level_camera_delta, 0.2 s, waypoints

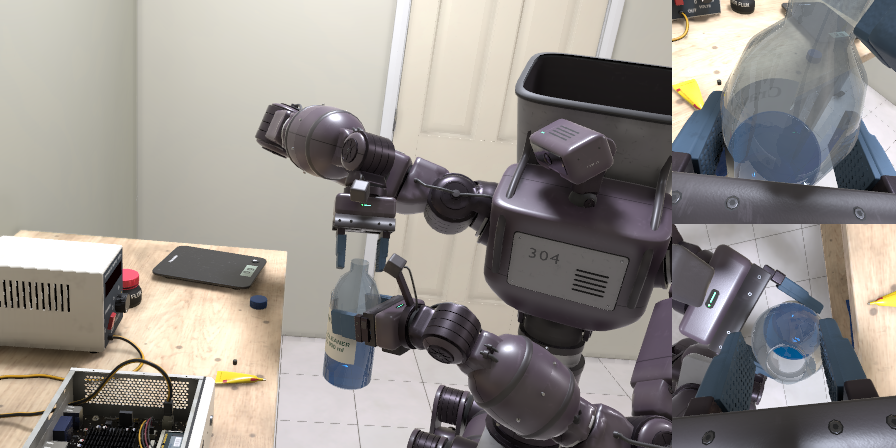R 80 390 927, 2 88 -47, -100 0 -3, 52. L 84 481 929, -75 22 62, 63 0 77, 78. Camera 1516, 4 34 94, 99 -10 0

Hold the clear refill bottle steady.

R500500500500500500500 L500498500500500500498
